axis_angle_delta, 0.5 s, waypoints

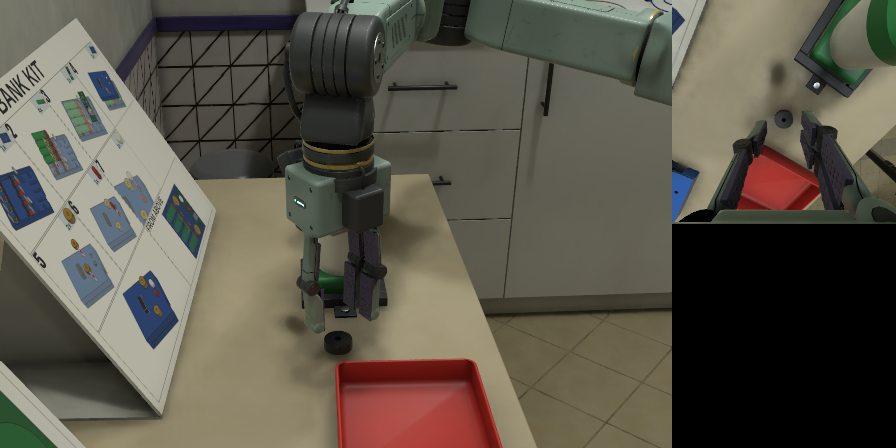R 660 149 55, 0 0 -100, -81 -59 0, 43. Camera 658 812 474, 0 -89 -45, -100 0 -1

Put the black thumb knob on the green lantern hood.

position: 0.0 0.1 -3.4; rotation: -0.10 0.04 0.99 1.8
